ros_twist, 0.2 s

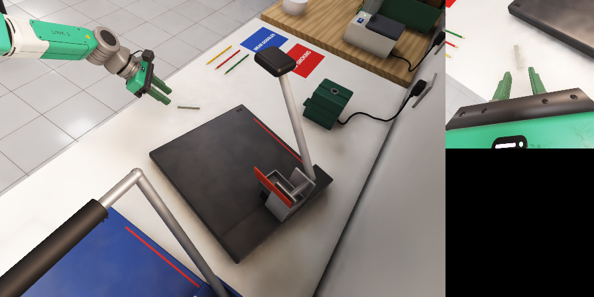R 504 123 46, 44 -58 -68, -80 -60 0, 36. Camera 6 -343 676, 56 27 -79, 57 -81 12

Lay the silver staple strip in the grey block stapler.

twist: {linear: {x: 0.073, y: -0.090, z: -0.040}, angular: {x: 0.00, y: 0.00, z: 0.00}}
gripper: {position: 0.036}
